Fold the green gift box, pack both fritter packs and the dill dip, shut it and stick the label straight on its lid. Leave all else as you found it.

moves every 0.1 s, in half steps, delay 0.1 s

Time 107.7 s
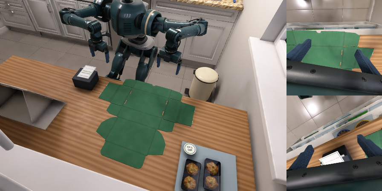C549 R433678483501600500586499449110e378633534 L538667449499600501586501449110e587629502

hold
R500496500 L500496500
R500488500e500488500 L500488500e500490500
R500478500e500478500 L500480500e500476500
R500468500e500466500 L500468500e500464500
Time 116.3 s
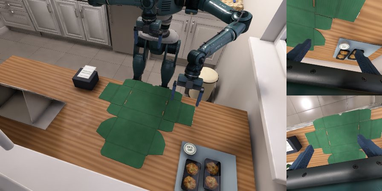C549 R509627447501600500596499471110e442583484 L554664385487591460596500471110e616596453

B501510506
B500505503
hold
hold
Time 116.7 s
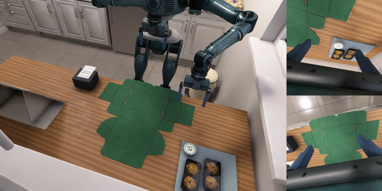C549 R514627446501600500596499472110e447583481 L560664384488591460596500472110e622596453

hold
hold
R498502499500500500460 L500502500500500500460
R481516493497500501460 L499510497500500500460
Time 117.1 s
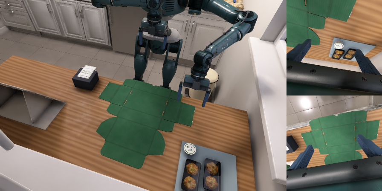C549 R513627446501600500596499472108e447583481 L560664384488591459596500472110e622596453

R461534484493500502460 L500522496500500500460
R438556473489500502460 L499536491500500500460
R421574467486500503460 L499544487500500500460
R411580465485500505460 L497550486500502500460
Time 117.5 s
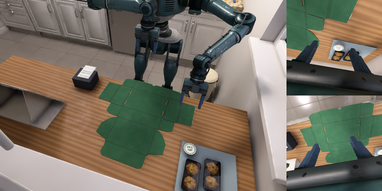C549 R504636442499600494596499472072e441586483 L560670383488591460596500473075e621598453

R411580463485500505460 L499550487500502500460
R413580464483500505460 L499550487500502500460
R411580463483500505460 L499550485500500500460
R411580463483500505460 L497548486500500500460
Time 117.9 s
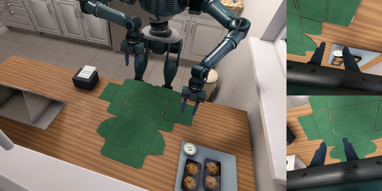C549 R484653434495598483596499472036e429594489 L559681380488591460596501471039e617603451

R411580463483500505500 L498544489498500499466e479520494
R411580463483500505500 L499540491e481514495
R411580463483500505500 L499536491
R413580464485500505500 L497532490
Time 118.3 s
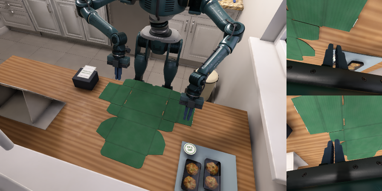C549 R465670425492595471596499472000e421602496 L559690377488591459596500472003e612608450

R418580463485500505500 L496528492
R430576466486500503500 L498528493
R443574469489500502500 L498526493
R461568473493500502500 L496526494
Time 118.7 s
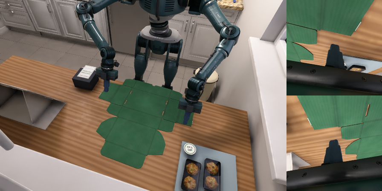C549 R448687418489592462596500472000e419611500 L559696375488591459596500472000e608612449

R474566478496500500500 L498526493
R487552483 L498522495
R496536488 L498514495
R500518494 L499506497
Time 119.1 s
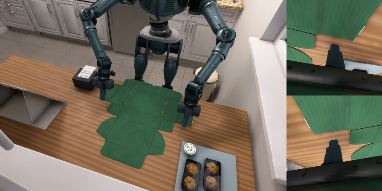C549 R443700414489591460596500472000e422618499 L558701374488590459596500472000e605616449

hold
hold
hold
R500500500 L500502500
R500504500 L500506500
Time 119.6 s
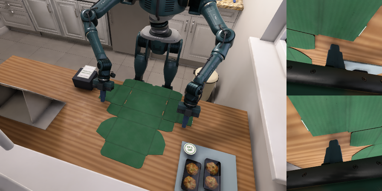C549 R443702413489591460596500472000e424619498 L558701374488590459596500472000e604616449

R500508500 L500508500
R500510500 L500510500
R500508500 L500508500
R500508500 L500508500
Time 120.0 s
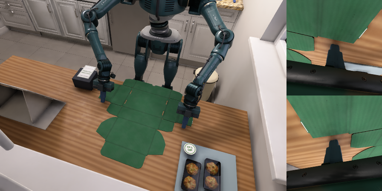C549 R443703413488591460596500472000e424620498 L558703374488590459596500472000e603617449

R501508498 L500508500
R500508500 L500510500
R500508500 L500512500
R500512500
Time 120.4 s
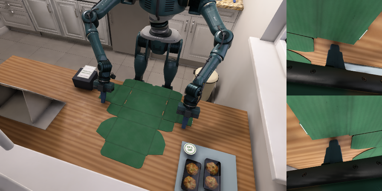C549 R443704413489591459596499472000e425621498 L558704374488590459596500472000e603618449

hold
L500512500503500499500
hold
hold
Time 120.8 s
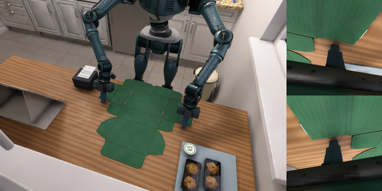C549 R443704413488590459596500472000e425621498 L558704374488590459596500472000e602618449

L499512502
R500510506 L502510507
R501508513502500501500 L505510515
R503506527 L512508530503502499500
R509506540 L519508547
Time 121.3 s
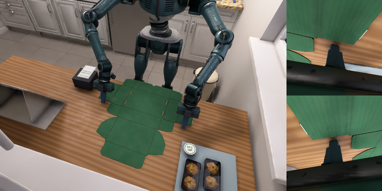C549 R443704414488590459596500472000e424621499 L558704374488590459596500472000e604618449

R519504552504502500500 L530508562
R531504556 L539508568
R538506559 L544508572
R539506557 L542508571
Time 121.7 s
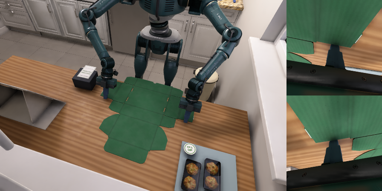C549 R447704423488591460596500471000e420620503 L563704385488590459596500471000e615615453

R533506550 L535508562
R523506542 L526506550
R514506531 L517508536
R508506520 L510508525
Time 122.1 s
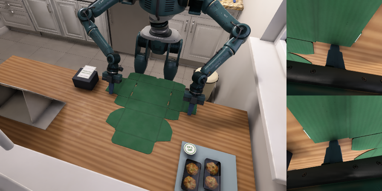C549 R453704432487590459596501471000e417621506 L570704397488591459596500471000e626614458

R504506512
hold
hold
hold
